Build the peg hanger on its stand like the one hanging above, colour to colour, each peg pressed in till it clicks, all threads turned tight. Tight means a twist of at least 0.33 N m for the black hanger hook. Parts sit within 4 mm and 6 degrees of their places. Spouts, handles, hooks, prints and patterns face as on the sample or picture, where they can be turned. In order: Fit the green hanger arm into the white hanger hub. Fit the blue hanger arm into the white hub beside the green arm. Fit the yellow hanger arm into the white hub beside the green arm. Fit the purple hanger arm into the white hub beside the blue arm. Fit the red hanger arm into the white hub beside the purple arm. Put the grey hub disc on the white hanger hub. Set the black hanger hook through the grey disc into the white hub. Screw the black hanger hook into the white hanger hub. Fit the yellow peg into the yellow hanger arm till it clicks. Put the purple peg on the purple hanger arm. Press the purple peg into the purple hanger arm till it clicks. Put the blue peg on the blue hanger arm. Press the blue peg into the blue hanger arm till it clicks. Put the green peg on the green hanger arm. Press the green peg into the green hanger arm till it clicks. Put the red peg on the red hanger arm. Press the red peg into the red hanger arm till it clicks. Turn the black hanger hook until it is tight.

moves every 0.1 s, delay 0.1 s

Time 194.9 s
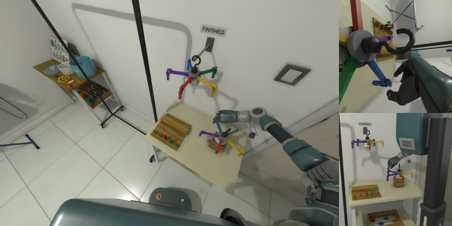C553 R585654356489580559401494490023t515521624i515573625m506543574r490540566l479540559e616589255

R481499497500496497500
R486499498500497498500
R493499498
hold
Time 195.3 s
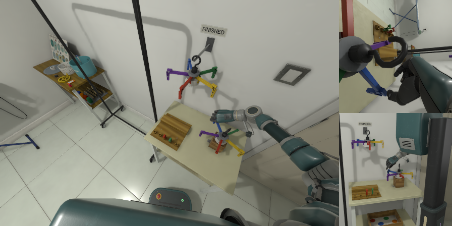C553 R579653355489580559401497485023t515521624i515573625m506543574r490540566l479539560e616589256

hold
hold
hold
R498501500499503501500e500499502
R498503501499506502500e500500501
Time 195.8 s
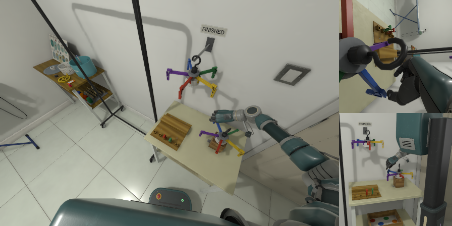C553 R579653355489580559401497485023t515521624i515573625m506543574r490540566l479539560e616589256

R498504502
R498505501500503501500
R498505500500501500500
R498506500
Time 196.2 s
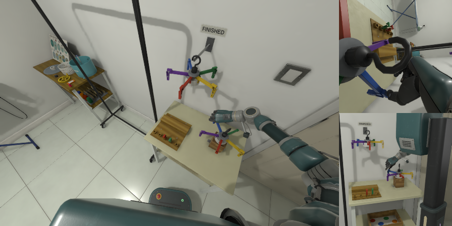C553 R578656355491581558400495491023t515520624i515573625m506543574r490540566l479539560e616590256

R498506499
R498506499
R499507499
R499508499t503500501
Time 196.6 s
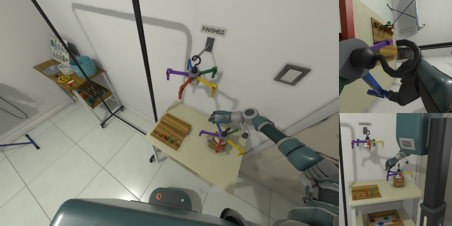C553 R578657356491580559400495491023t512520624i515573625m506543574r490540566l479539560e615591257

R499509499t505500501
R499511499t508500501
R499511498t510500501
R499512497t512500501
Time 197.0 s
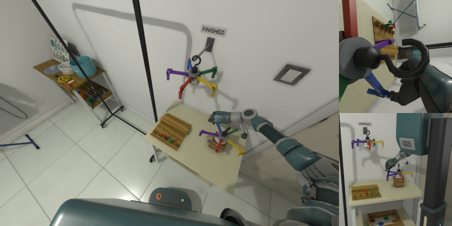C553 R579659357492580560400496491022t507521624i515573625m506543574r490540566l479539560e614592257

R499513497t516500501
R499515497t518500501
R498516497t521500501
R498518496t523500501
